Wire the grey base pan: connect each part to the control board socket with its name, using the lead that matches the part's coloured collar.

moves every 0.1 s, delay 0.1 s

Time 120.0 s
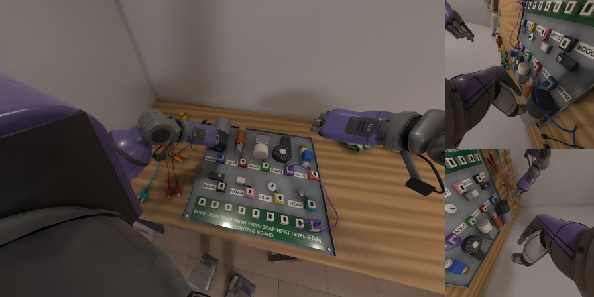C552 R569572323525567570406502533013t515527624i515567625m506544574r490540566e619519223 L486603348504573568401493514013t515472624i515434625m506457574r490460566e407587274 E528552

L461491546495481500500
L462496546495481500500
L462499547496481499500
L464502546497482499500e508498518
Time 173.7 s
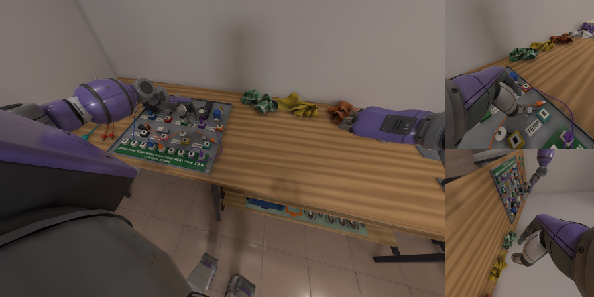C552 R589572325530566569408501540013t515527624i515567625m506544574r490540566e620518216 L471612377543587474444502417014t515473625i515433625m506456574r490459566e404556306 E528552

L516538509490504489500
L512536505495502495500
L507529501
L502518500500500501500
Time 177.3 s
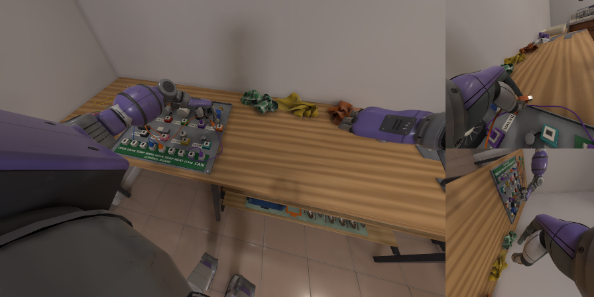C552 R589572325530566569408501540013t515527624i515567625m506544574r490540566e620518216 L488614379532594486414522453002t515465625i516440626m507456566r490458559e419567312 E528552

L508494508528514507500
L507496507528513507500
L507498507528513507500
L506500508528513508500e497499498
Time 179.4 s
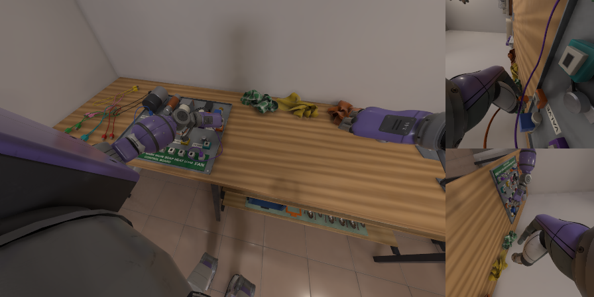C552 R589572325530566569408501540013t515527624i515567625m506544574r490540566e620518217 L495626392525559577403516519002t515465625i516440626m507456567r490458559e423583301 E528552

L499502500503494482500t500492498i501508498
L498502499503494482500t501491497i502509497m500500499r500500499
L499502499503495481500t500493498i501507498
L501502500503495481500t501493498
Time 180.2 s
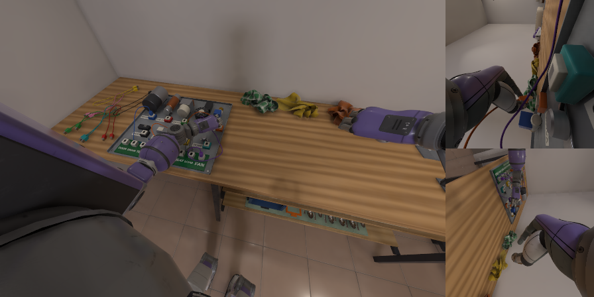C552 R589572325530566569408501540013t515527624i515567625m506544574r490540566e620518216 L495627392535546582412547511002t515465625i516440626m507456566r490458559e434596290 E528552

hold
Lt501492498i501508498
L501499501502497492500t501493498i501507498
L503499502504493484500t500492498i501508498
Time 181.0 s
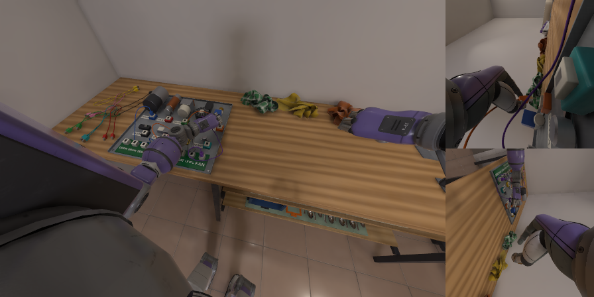C552 R589572325530566569408501540013t515527624i515567625m506544574r490540566e620518217 L495625394532544584414550506002t515464624i516440626m507456566r490458559e436597290 E528552

L506510502501496482500t501487496i501513496m500499498
L505512504i502513496r500499498
L505512503499495480500
L506512503
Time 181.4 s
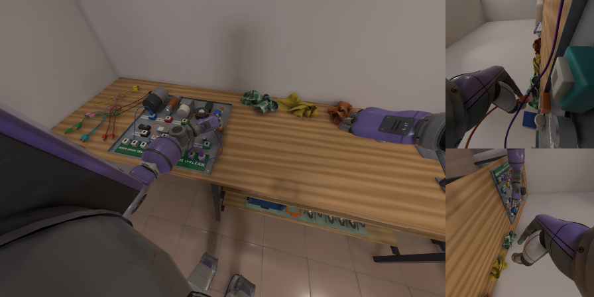C551 R589572325530566569408501540013t515527624i515567625m506544574r490540566e620518217 L496625393531542585411546509002t514464624i515440626m507455563r490457557e436597289 E528552

hold
hold
L501506501
L497501500499497479500
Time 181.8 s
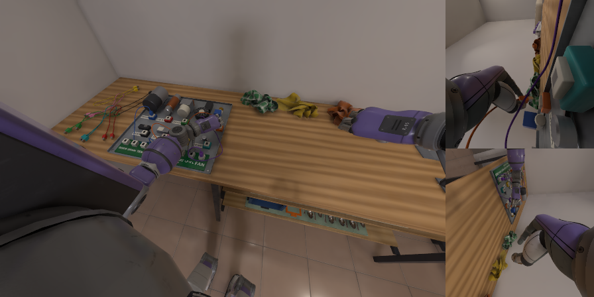C552 R589572325530566569408501540013t515527624i515567625m506544574r490540566e620518217 L496625393530542585411545509002t514464624i516440626m507455563r490457556e436597289 E528552

L498499498
L500498496504499484500
hold
hold
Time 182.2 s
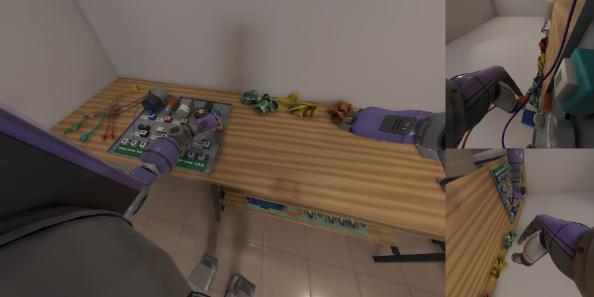C552 R589572325530566569408501540013t515527624i515567625m506544574r490540566e620518217 L494624393534544583416555505002t514464624i516440626m507455563r490457556e436598288 E528552

hold
L503499498506500499500
L503495498505502506500
L504489500504505513500
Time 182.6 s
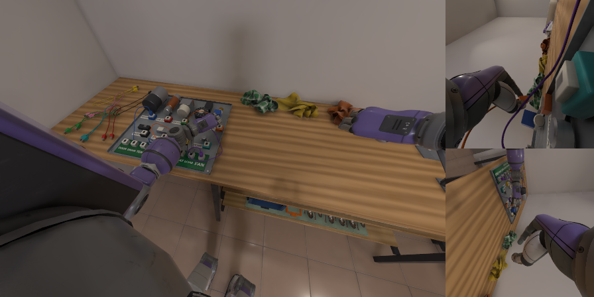C552 R589572325530566569408501540013t515527624i515567625m506544574r490540566e620518217 L494625393535545582416554506002t514464624i516440626m507455563r490457556e436597288 E528552

L506490500501507520500t501491497i501510497e466471524
L506495501499509525500t501492498i501508498r500500501e462457537
L504502501497510528500t501491497i501510497e471453540
L502508500496509526500t501490497i501511496e487462535
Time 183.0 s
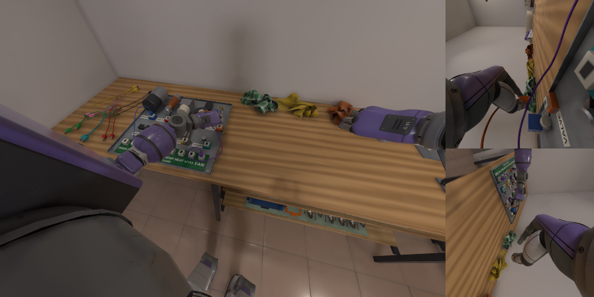C552 R589572325530565569408501540013t515527624i515567625m506544574r490540566e620518217 L497621393530552580406530516002t514464624i516440626m507455563r490457556e424587298 E528552

L501509500497506521500t502488497i502512496e498474526
L501507499498504512500t502487496i502513496r500500499e503487514
L500504499t502489497i502511497e503496506
Lt501493498i501508498e501500502
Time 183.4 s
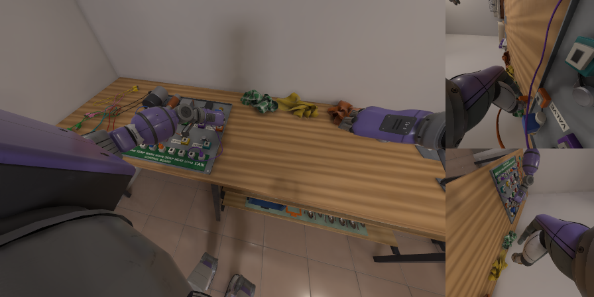C552 R589572325530566569408501540013t515527624i515567625m506544574r490540566e620518217 L497625393520563575403502524002t515464625i516440626m507455563r490457556e421575308 E528552

L499500500499500500500t501494498i501507498m500501501r500501502
L500500500m500501502
L500500500499500501500m500501503r500501503
Lt500493498
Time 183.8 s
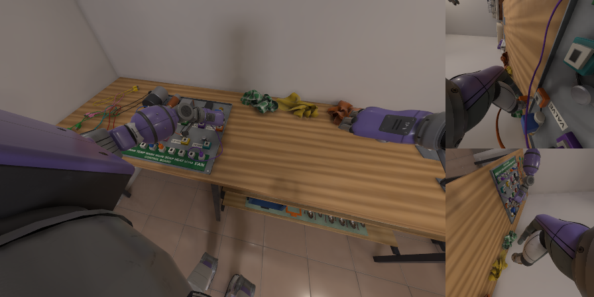C552 R589572325530566569408501540013t515527624i515567625m506544574r490540566e620518217 L497625393520564574403502525002t515464625i516440626m507456564r490458557e421574308 E528552

hold
hold
hold
hold
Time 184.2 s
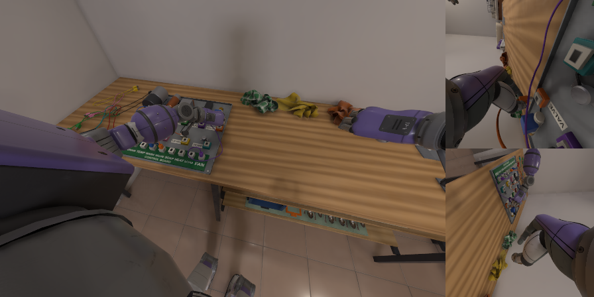C552 R589572325530566569408501540013t515527624i515567625m506544574r490540566e620518217 L497625393520564574403501525002t514464625i516440626m507456566r490458559e421574309 E528552

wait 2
L499504500496499498500
L497507501493498496500
L497507501494498497500
L499505500
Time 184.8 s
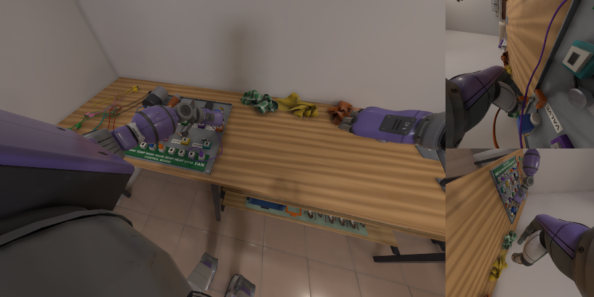C552 R589572325530566569408501540013t515527624i515567625m506544574r490540566e620518217 L496627393521568570403506523002t514464625i516440626m507456566r490458559e422575309 E528552

L501504500500499500500
L501504500
L500503500500499500500
hold
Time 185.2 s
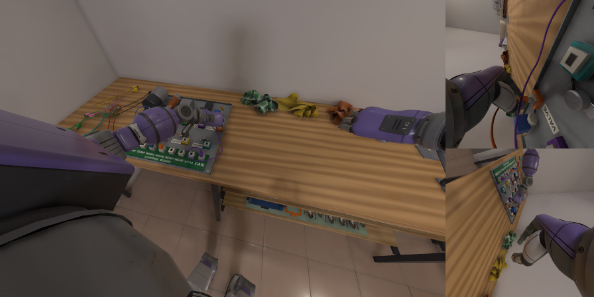C552 R589572325530566569408501540013t515527624i515567625m506544574r490540566e620518217 L496628393520569570403506522002t513464624i516440626m507456566r490458559e423576309 E528552

Lt503492498i501508498
Lt502491498i501509497
Lt503488497i502512496m500499499r500500499
L500503500500498500500t503485495i503516494m500499498r500499498
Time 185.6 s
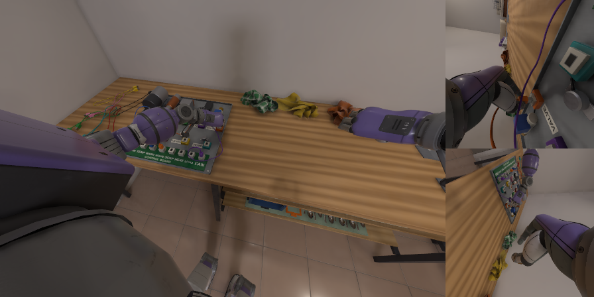C552 R589572325530566569408501540013t515527624i515567625m506544574r490540566e620518217 L496628393520569570402507521001t513464625i515440626m507456566r490458559e423576308 E528552

L499505500500496500500t503483494i503517494
L499506500500495501500m500500498r500499498
L498507500500495501500
L498508500
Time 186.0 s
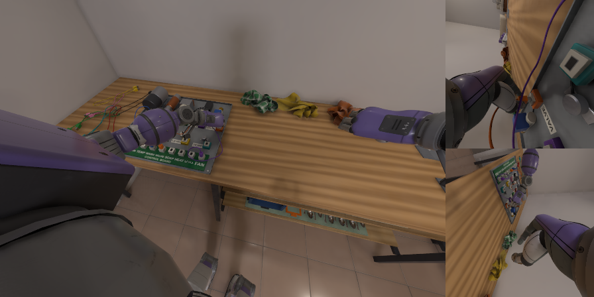C552 R589572325530566569408501540013t515527624i515567625m506544574r490540566e620518217 L496629393516568571401506516000t512463624i516440626m507455564r490457556e423576308 E528552

L497509500
L498508501
hold
hold
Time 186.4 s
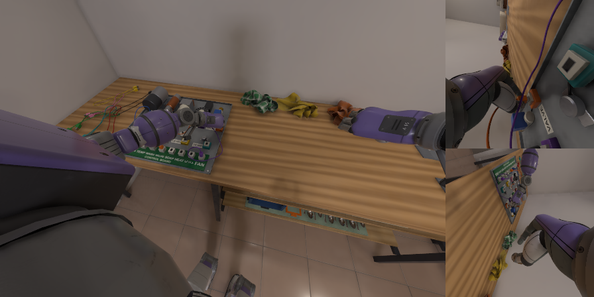C552 R589572325530566569408501540013t515527624i515567625m506544574r490540566e620518217 L496630393515568572401507514000t512462624i515439626m507455563r490457556e422576308 E528552

hold
L499503500t506478491i505525490
L500500500t506477490i505526489
Lt505484494i504519493m499500502r500501502
Lt503498498i501507497m500503504r500501505
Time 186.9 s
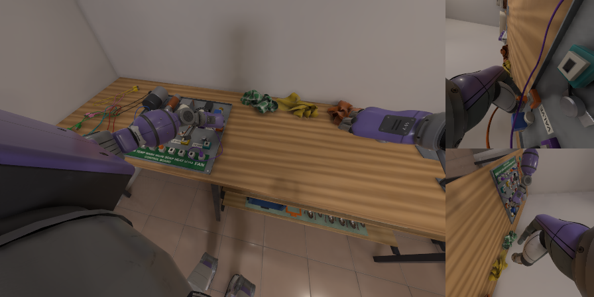C552 R589572325530566569408501540013t515527624i515567625m506544574r490540566e620518217 L496630393515568571401506514000t513462624i515439626m507455563r490457556e422576308 E528552

Lt503507500i500497499m500503508r500503509
L500501500t502508500i499496499m500500508r500502508
Lt502508501i499496500m499499506
L500499500500501500500t500504501m499499504
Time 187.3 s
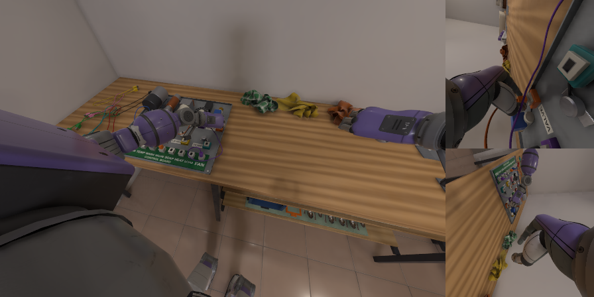C552 R589572325530566569408501540013t515527624i515567625m506544574r490540566e620518217 L496630393514569571401506514007t515469624i516437625m507457572r490460565e422576308 E528552

L500494501500505500500
L501489501500508500500t500499500
L501488501500507500500i500501500m500499500
L501492500
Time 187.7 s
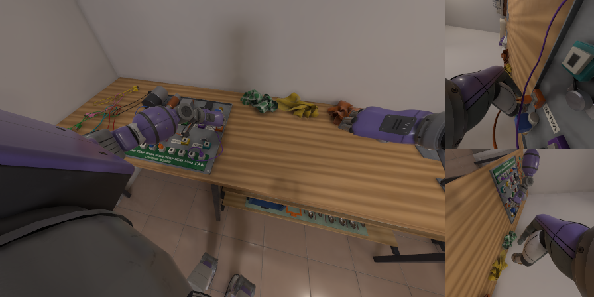C552 R589572325530566569408501540013t515527624i515567625m506544574r490540566e620518217 L496627393520568570403506521010t515471625i515435625m506457574r490460566e423575309 E528552

L500495500
hold
hold
Lt500497500i500502500
Lt500495500i501504500
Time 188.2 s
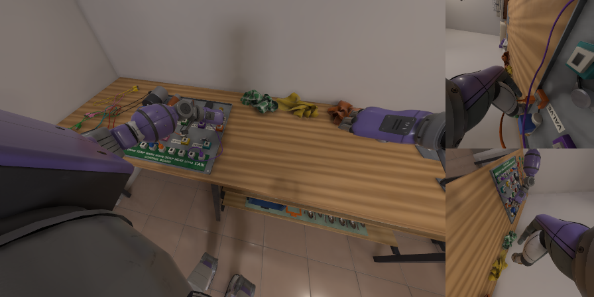C552 R589572325530566569408501540013t515527624i515567625m506544574r490540566e620518217 L496625393521569570403506523010t515471624i515436625m506456574r490460566e422574309 E528552

hold
Lt499495500i500505500
Lt500496500i500504500
Li500504500
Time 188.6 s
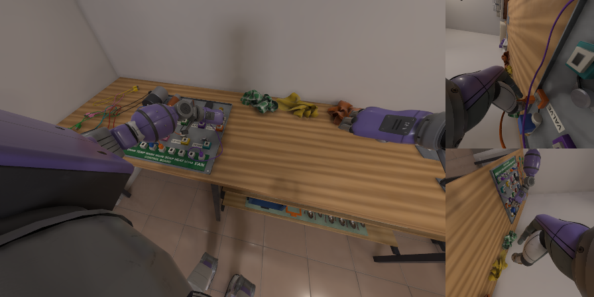C552 R589572325530566569408501540013t515527624i515567625m506544574r490540566e620518217 L496625393521569570403506523002t515465624i516440625m506456574r490460566e422574309 E528552

Lt501494498i501506498
Lt501485495i502514495m500500497r500500497
L500501500t503478491i504520491
L499504500t502481492i503518492m500500497r500500497
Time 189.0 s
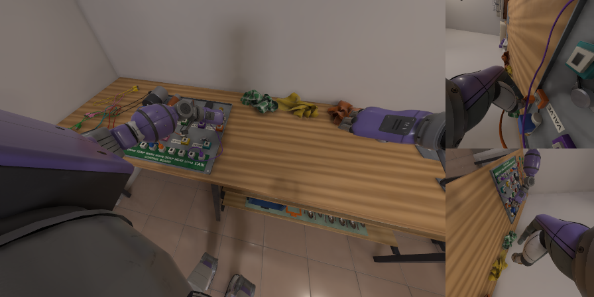C552 R589572325530566569408501540013t515527624i515567625m506544574r490540566e620518217 L496625393521569570403506523000t515461624i516445624m506456573r490460564e422574309 E528552

L498507500t502481492m500500497r500500497
L497510500t502481492i503518492m500500497r500500497
L497513499t502480491i503519491m500500497
L498515498t502481492i500519491m500500497r500499497
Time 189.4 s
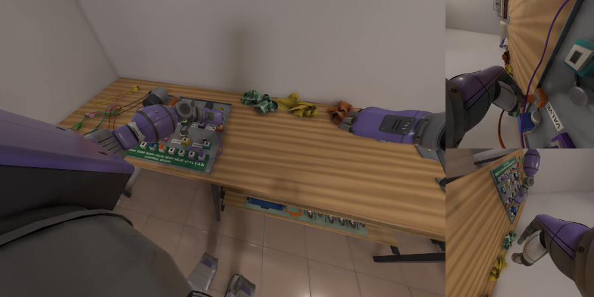C552 R589572325530566569408501540013t515527624i515567625m506544574r490540566e620518217 L496626394521568570403507523000t516459623i523446625m506456569r490460561e423575309 E528552

L495519499t501483493i496517492m500500497
Lt504483493i500518492m500500497r500499497
hold
Lt505486495i501516494m500499497r500499498
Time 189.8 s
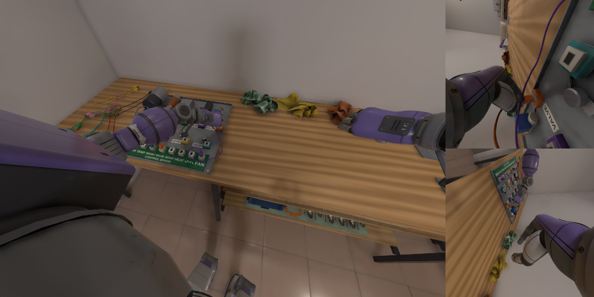C552 R589572325530566569408501540013t515527624i515567625m506544574r490540566e620518217 L496628394522568570403507523000t512458623i519445625m506456565r490459558e423576309 E528552

Lt504491497i499510496m500499499
Lt503497499i498505498m500500501r500499501
Lt505496499m500501503r500500503
Lt505495499i501508498m500501503
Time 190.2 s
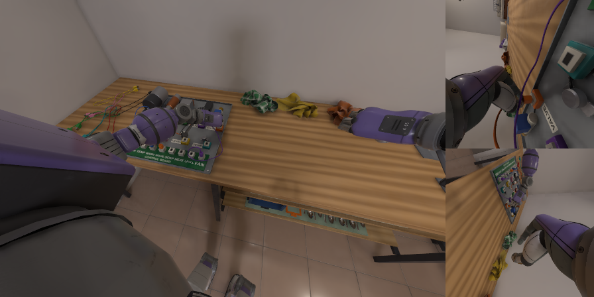C552 R589572325530566569408501540013t515527624i515567625m506544574r490540566e620518217 L495628393521568570403507523000t511459623i516444625m506455565r490458557e423577308 E528552

Lt504494498r500501502
L499506501
L501499502t503501500i501502499m500500502r500501503
L503494502t502510501i499494500m500500502r500501505
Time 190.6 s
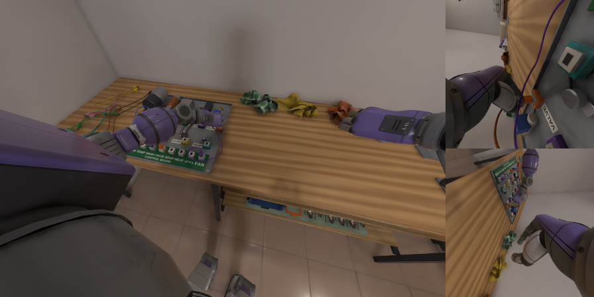C552 R589572325530566569408501540013t515527624i515567625m506544574r490540566e620518217 L496628393521568570403507523000t513459623i516444625m506456567r490459559e423576308 E528552

L502493502t501513501i499490500m500502505r500501506
L501494500t500512501i498489500
L499494495t500507501m500501504
L498488492t500502500i499497500
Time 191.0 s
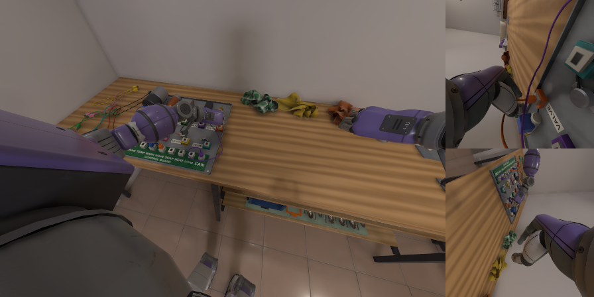C552 R589572325530566569408501540013t515527624i515567625m506544574r490540566e620518217 L496625393521569570403506523011t515472624i515435625m506458572r490460566e422575309 E528552

L496479487
R500502500499500501500 L497472481501500499500i500501501m500499501
R499503499496500503500 L500469473503500499500
R498505497494500504500 L507472465507501498500i500501500m500499501
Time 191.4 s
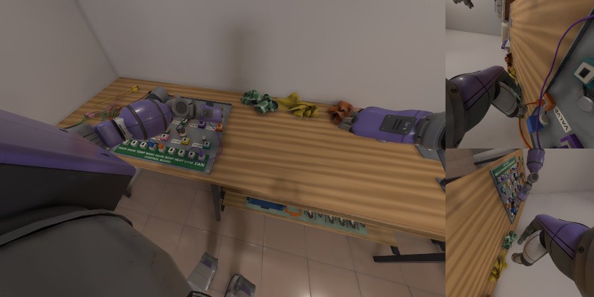C552 R589572325530567568408500540013t515527624i515567625m506544574r490540566e620518217 L495616387521567571403506522013t515472624i515433626m506457573r490460566e415569307 E528552

R497509496492500505500 L517477458513503496500e480501479
R496513494491500506500 L525483453518503493500e491529466
R495517493490500507500 L531488449522502492500e505554450
R494519491489500508500 L533492448526501492500e519565437
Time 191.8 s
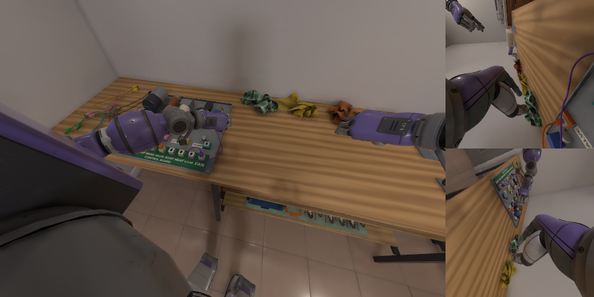C552 R587577323524576560408498540013t515527624i515567625m506544574r490540566e620519218 L503606369527550582404508527013t515473624i515434625m506457574r490460566e406570299 E528552

R493522490487500508500 L534495451529499493500e532565428
R491527489485501509500 L532499455529497493500
R488535486481502510500 L527501464526496494500
R487539483478502511500 L521502475522497495500
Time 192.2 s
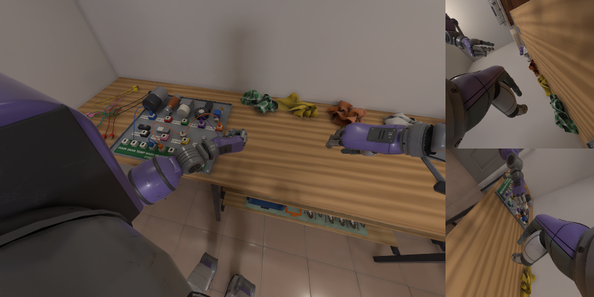C552 R583587318514589543409494541013t515527624i515567625m506544574r490540566e620522221 L517603349529512595404507529013t515473624i515434625m506457574r490460566e417595272 E528552

R487537484477502510500 L511502488513498498500
R489532488479502508500
R493521493484502506500
R496512496489502504500
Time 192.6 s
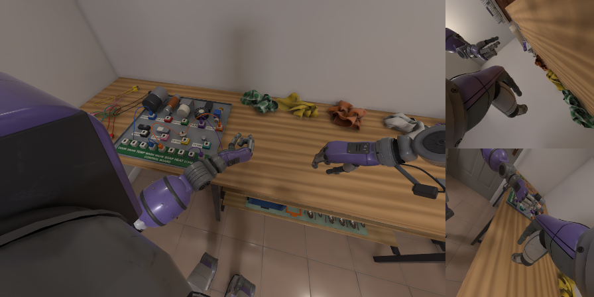C552 R578602310502599514411496546013t515527624i515567625m506544574r490540566e618527229 L521602345527495596404505527013t515473624i515434625m506457574r490460566e426601259 E528552

R498505498494501502500
hold
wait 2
B501501501
B501503502
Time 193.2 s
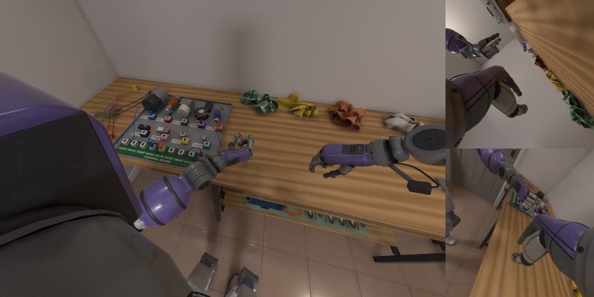C552 R577604309499600506412497547013t515527624i515567625m506544574r490540566e618528232 L521602345527496596404505527013t515473624i515434625m506457574r490460566e426601259 E528552

B502506504
B503509506
B504512508
B505514510
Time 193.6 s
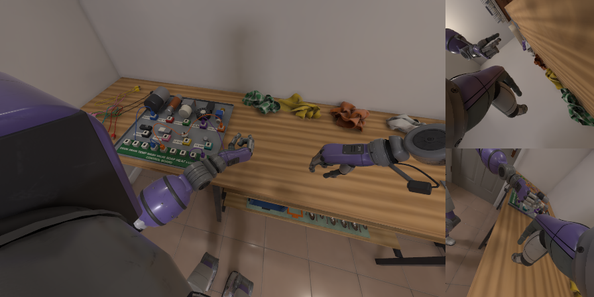C552 R577604309499600506412497547013t515527624i515567625m506544574r490540566e617528233 L521602345527496596404505527013t515473624i515434625m506457574r490460566e426601260 E528552

B505515511
B506517512
B507520514
B508522516
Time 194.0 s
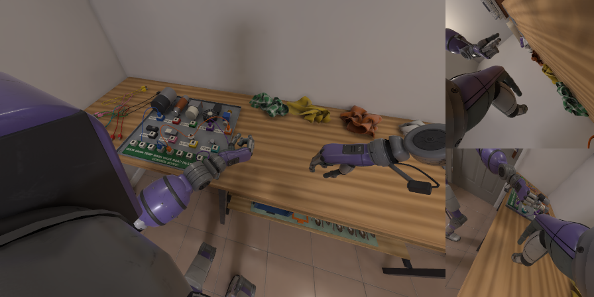C552 R577604309499600506412497547013t515527624i515567625m506544574r490540566e617528233 L521602345527496596404505527013t515473624i515434625m506457574r490460566e426601260 E528552

B508525517
B509527519
B510528520
B510530521
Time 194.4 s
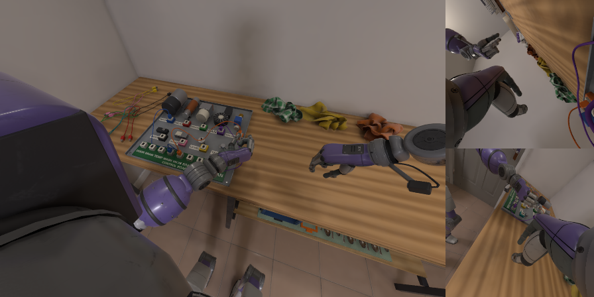C552 R577604309499600506412497547013t515527624i515567625m506544574r490540566e617528233 L521602345527496596404505527013t515473624i515434625m506457574r490460566e426601260 E528552

B510532522
B511534524
B512535525
B512536525
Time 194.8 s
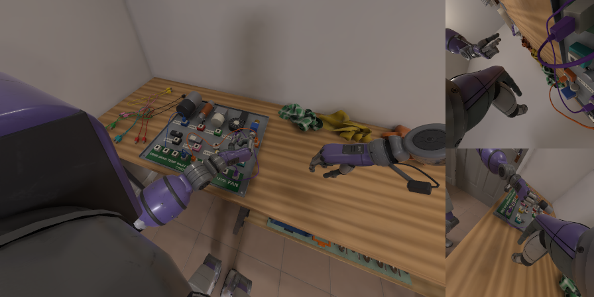C552 R577604309499600506412497547013t515527624i515567625m506544574r490540566e617528233 L521602345527496596404505527013t515473624i515434625m506457574r490460566e426601260 E528552

B513537526
B513538527
B513539528
B513541528
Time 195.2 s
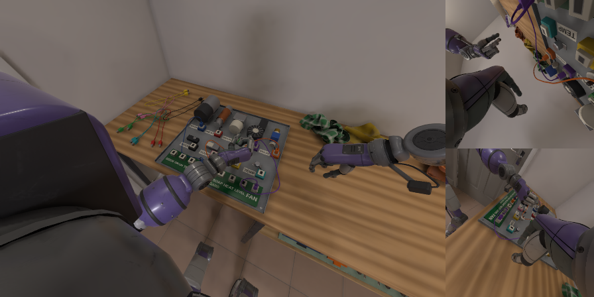C552 R577604309499600506412497547013t515527624i515567625m506544574r490540566e618528232 L521602345527496596404505527013t515473624i515434625m506457574r490460566e426601260 E528552

B514542529
B514541529
B514542530
B513542529
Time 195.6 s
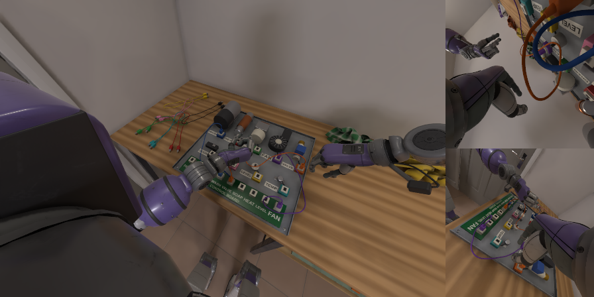C552 R577604309500600506412497547013t515527624i515567625m506544574r490540566e618528232 L521602345527496596404505527013t515473624i515434625m506457574r490460566e426601260 E528552

B514543530
B514542530
B514542530
B514542529
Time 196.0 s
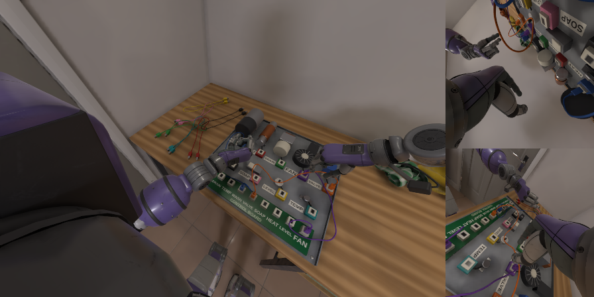C552 R577604309500600506412497547013t515527624i515567625m506544574r490540566e618528232 L521602345527496596404505527013t515473624i515434625m506457574r490460566e426601260 E528552

B513541528
B513541529
B513541529
B513540528
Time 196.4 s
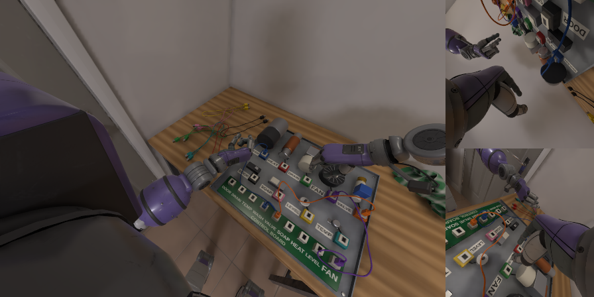C552 R577604309499600506412497547013t515527624i515567625m506544574r490540566e617528233 L521602345527496596404505527013t515473624i515434625m506457574r490460566e426601260 E528552

B513538527
B513537526
B512535525
B511534524
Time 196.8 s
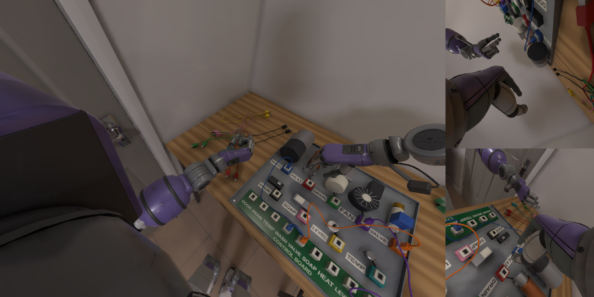C552 R577604309500600506412497547013t515527624i515567625m506544574r490540566e618528232 L521602345527496596404505527013t515473624i515434625m506457574r490460566e426601259 E528552

B511533524
B511531522
B510530521
B509528519
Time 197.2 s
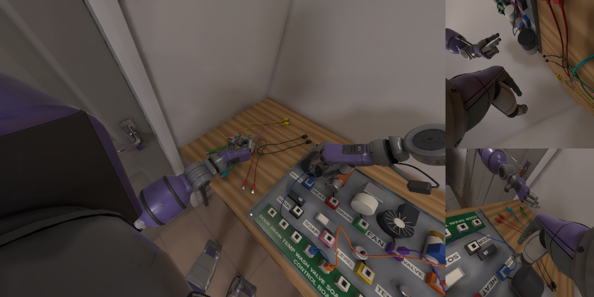C552 R577604309500600506412497547013t515527624i515567625m506544574r490540566e618528233 L521602345527496596404505527013t515473624i515434625m506457574r490460566e426601260 E528552

B509526518
B509525517
B508522516
B507520514
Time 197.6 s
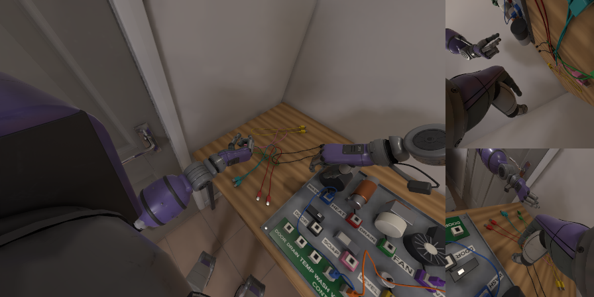C552 R577604309500600506412497547013t515527624i515567625m506544574r490540566e618528232 L521602345527496596404505527013t515473624i515434625m506457574r490460566e426601260 E528552

B506518513
B505515510
B504513509
B504511508
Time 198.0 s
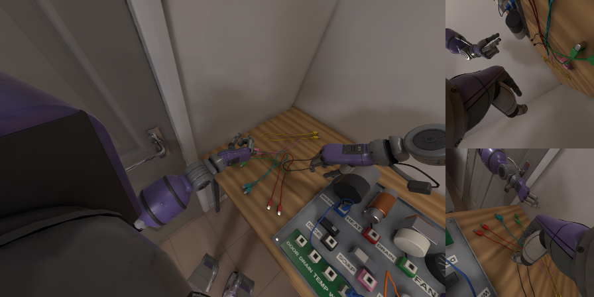C552 R577604309500600506412497547013t515527624i515567625m506544574r490540566e618528232 L521602345527496596404505527013t515473624i515434625m506457574r490460566e426601260 E528552

B503508506
B502505504
B501503502
hold
